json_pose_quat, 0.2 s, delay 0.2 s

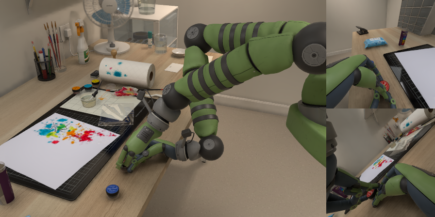R 583 -406 10, 95 8 -29, 9 -100 0, 14, tips 16 18 147, 15 59 144, 7 35 71. L 598 -399 34, 25 -41 -88, -77 -63 8, 21, tips 16 -14 147, 15 -62 144, 7 -37 67. Camera 821 330 646, -37 -78 -50, -90 43 1
{"right": {"position": [0.583, -0.406, 0.010], "rotation": [0.027, -0.803, -0.034, -0.594], "gripper": 0.014, "thumb": [0.016, 0.018, 0.147], "index": [0.015, 0.059, 0.144], "middle": [0.007, 0.035, 0.071]}, "left": {"position": [0.598, -0.399, 0.034], "rotation": [0.138, 0.879, -0.407, 0.204], "gripper": 0.021, "thumb": [0.016, -0.014, 0.147], "index": [0.015, -0.062, 0.144], "middle": [0.007, -0.037, 0.067]}}

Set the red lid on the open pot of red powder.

{"right": {"gripper": 0.000, "thumb": [0.015, 0.025, 0.147], "index": [0.016, 0.052, 0.142], "middle": [0.007, 0.035, 0.069]}, "left": {"position": [0.598, -0.399, 0.029], "gripper": 0.005, "thumb": [0.015, -0.021, 0.147], "index": [0.016, -0.055, 0.142], "middle": [0.007, -0.036, 0.066]}}
